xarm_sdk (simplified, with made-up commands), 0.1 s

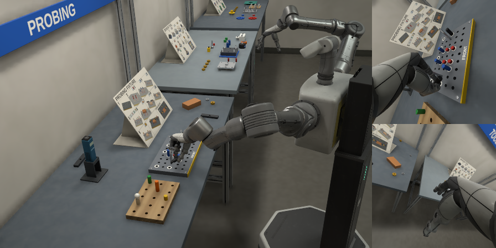R 508 -443 298, 0 0 -100, 100 0 0, 104, tips 9 -10 133, 25 112 135, 7 113 135, -11 113 131. L 504 485 80, 20 23 -95, -91 41 -9, 3, tips 16 -36 134, 17 -64 136, 7 -47 72, -11 -45 65. Base. Camera -357 1548 1000, 53 -70 -48, -81 -58 -5
right.set_servo_cartesian([508.3, -442.9, 297.6, -179.9, 0.0, 90.0])
right.set_gripper_position(850)
right.move_thumb(8.8, -9.9, 133.1)
right.move_index(24.9, 112.2, 134.9)
right.move_middle(6.5, 112.7, 135.3)
right.move_ring(-11.4, 113.1, 131.3)
left.set_servo_cartesian([504.3, 484.5, 80.0, -174.4, 17.0, -112.7])
left.set_gripper_position(27)
left.move_thumb(16.2, -36.3, 134.3)
left.move_index(16.8, -64.2, 135.9)
left.move_middle(6.9, -47.4, 72.1)
left.move_ring(-10.7, -45.2, 64.8)
base.move(0.0, 0.0, 0.0)

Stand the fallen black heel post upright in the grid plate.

right.set_servo_cartesian([508.4, -442.8, 297.6, -179.9, 0.0, 90.0])
left.set_servo_cartesian([508.7, 488.1, 85.3, -171.8, 9.0, -107.6])
left.set_gripper_position(0)
left.move_thumb(17.2, -40.2, 133.3)
left.move_index(17.4, -59.9, 134.7)
left.move_middle(6.8, -47.4, 72.3)
left.move_ring(-10.6, -44.6, 64.4)
base.move(-0.1, -0.1, 0.0)
